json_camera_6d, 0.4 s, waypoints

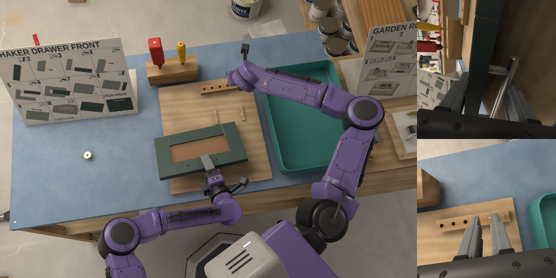R 101 -222 1236, -8 -17 98, 99 -16 5, 18. L -8 87 1189, -32 -64 70, 11 71 70, 55. Base. Camera 2066, 0 -34 -94
{"right": {"position": [0.101, -0.222, 1.236], "rotation": [-0.147, -0.972, -0.184, 0.986, -0.159, 0.051], "gripper": 0.018}, "left": {"position": [-0.008, 0.087, 1.189], "rotation": [0.940, -0.300, 0.162, 0.106, 0.708, 0.698], "gripper": 0.055}, "base": [0.000, 0.000, 0.000]}

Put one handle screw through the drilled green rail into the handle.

{"right": {"position": [0.106, -0.222, 1.236], "rotation": [-0.142, -0.972, -0.186, 0.987, -0.154, 0.048], "gripper": 0.018}, "left": {"position": [-0.005, 0.086, 1.188], "rotation": [0.945, -0.286, 0.158, 0.099, 0.710, 0.697], "gripper": 0.015}, "base": [0.000, 0.000, 0.000]}
